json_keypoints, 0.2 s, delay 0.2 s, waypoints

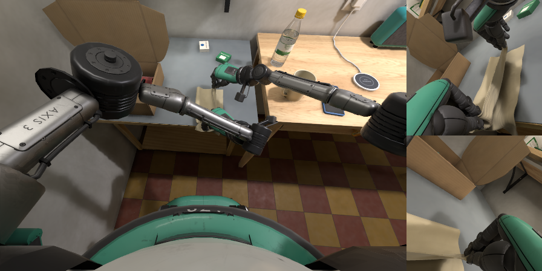R 623 -52 46, 30 25 -92, 47 80 37, 0, tips 13 45 125, 22 51 126, 4 51 127, -13 47 122, -28 49 110. L 424 -36 45, 19 27 -94, -80 -51 -31, 0, tips 15 -43 126, 22 -53 126, 6 -47 125, -13 -47 122, -27 -49 110. Base. Head 0 55. Camera 129 0 542, 45 0 -89, 0 -100 0
{"right": {"points": [586.9, -82.2, 156.3, 618.4, -60.2, 42.2, 627.7, -44.1, 49.6], "thumb": [13.4, 45.1, 124.8], "index": [21.6, 50.5, 125.7], "middle": [4.0, 51.1, 127.0], "ring": [-12.9, 46.9, 121.7], "little": [-27.7, 48.8, 109.5]}, "left": {"points": [400.6, -69.2, 158.3, 415.8, -41.3, 42.1, 431.8, -31.1, 48.4], "thumb": [15.5, -42.6, 125.6], "index": [22.5, -52.7, 126.4], "middle": [5.5, -47.0, 125.4], "ring": [-12.7, -46.6, 121.8], "little": [-27.1, -49.1, 109.6]}, "base": [0.0, 0.0, 0.000], "head": [0.001, 0.959]}

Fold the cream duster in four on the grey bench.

{"right": {"points": [584.4, -93.1, 141.3, 617.5, -70.2, 27.8, 626.8, -54.2, 35.5], "thumb": [18.2, 75.5, 110.5], "index": [19.5, 32.1, 117.5], "middle": [4.9, 39.6, 121.1]}, "left": {"points": [400.4, -78.6, 144.5, 415.6, -50.7, 28.4, 431.6, -40.5, 34.7], "thumb": [18.4, -76.1, 110.1], "index": [18.7, -31.3, 117.0], "middle": [4.4, -39.2, 120.8], "little": [-27.0, -49.0, 109.6]}, "base": [0.6, 0.0, 0.000]}
